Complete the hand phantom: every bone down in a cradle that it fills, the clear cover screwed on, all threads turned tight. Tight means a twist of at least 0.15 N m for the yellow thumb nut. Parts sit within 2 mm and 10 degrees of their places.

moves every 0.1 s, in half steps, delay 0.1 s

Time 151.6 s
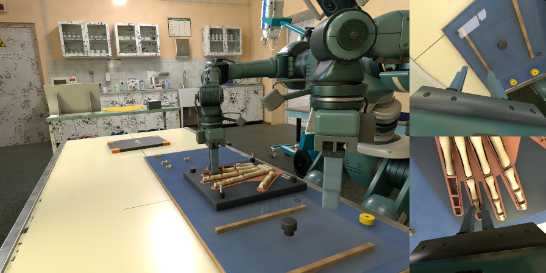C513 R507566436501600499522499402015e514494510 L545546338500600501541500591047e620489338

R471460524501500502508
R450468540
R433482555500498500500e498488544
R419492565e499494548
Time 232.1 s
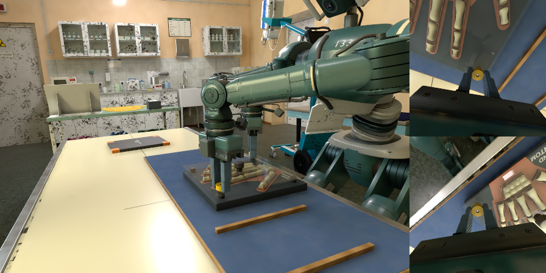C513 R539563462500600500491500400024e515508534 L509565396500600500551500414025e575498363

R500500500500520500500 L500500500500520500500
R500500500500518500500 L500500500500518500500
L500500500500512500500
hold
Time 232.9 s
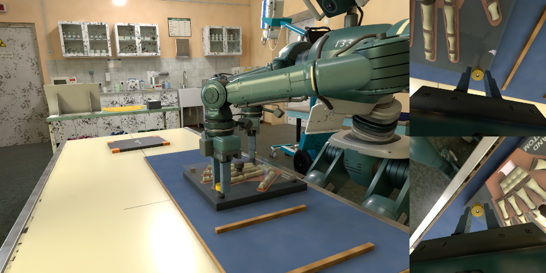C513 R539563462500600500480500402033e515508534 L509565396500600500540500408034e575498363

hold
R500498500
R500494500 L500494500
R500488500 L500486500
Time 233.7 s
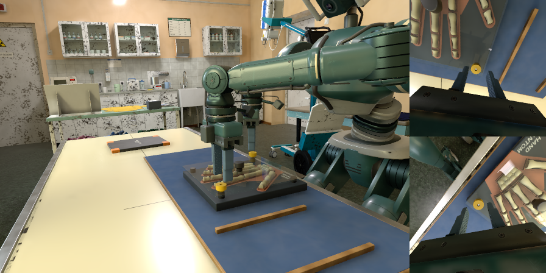C513 R538555463500600500479499402047e515505534 L511555395500600500540500408046e576495361

R469414558 L577412466
R461422571 L595428457
R463444570 L594452455e585474447
R465466561 L585476460
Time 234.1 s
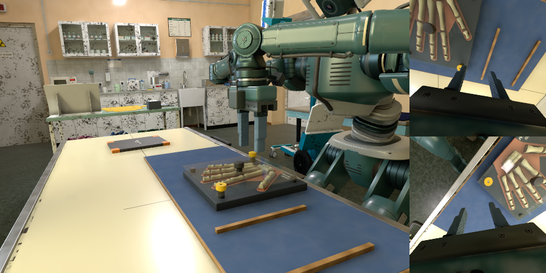C513 R531537477499600499479499402050e518495548 L528537387499600500540501408051e590487350

R475484541 L561492472
R488496521 L535500484
R494500509 L515500494
L506500498
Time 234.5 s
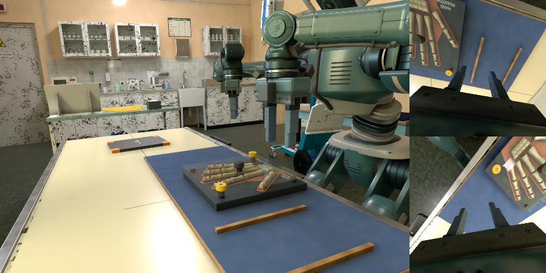C513 R527534484499600500480500402050e522493558 L539535382500600500540501408051e603485343

hold
hold
hold
hold
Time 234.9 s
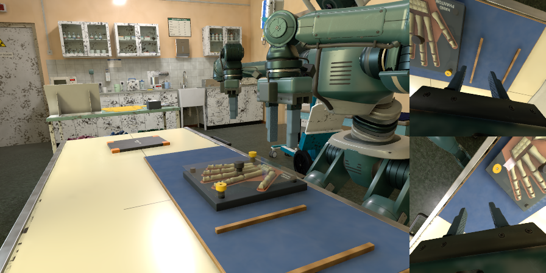C513 R527534484499600500480500402050e522493559 L540535382500600500540500408051e604485343

hold
hold
hold
hold
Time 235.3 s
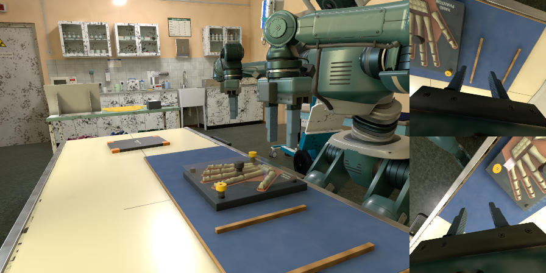C513 R527534484499600500479500402050e522493559 L540535382500600500540500408051e604485343

done
